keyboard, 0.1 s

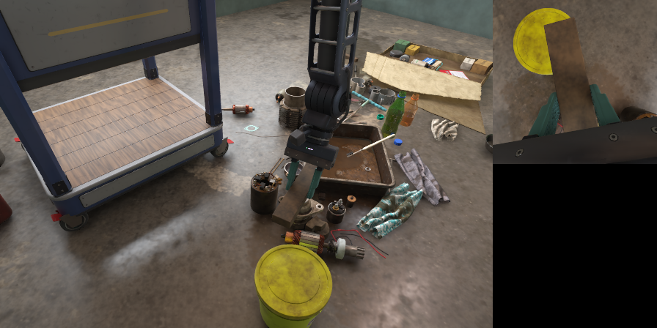R 131 538 521, -22 89 -40, -87 1 50, 43. Camera 809, 0 66 75, 100 0 0

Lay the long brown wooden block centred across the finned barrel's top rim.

> d2 f1 w23 q3 x10
